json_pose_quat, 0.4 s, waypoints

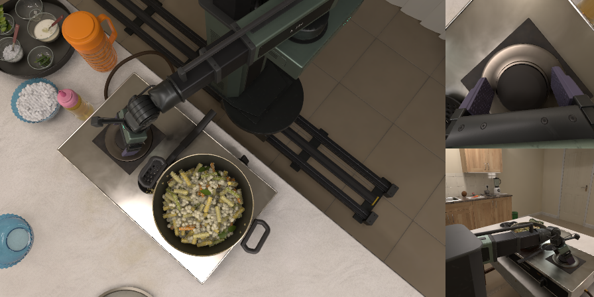R -124 -647 136, -27 -47 -84, -86 50 -1, 94. Camera 263 -640 1096, -14 17 -98, 75 66 1
{"arm": {"position": [-0.124, -0.647, 0.136], "rotation": [0.243, 0.478, -0.832, 0.143], "gripper": 0.094}}

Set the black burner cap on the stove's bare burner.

{"arm": {"position": [-0.125, -0.647, 0.147]}}
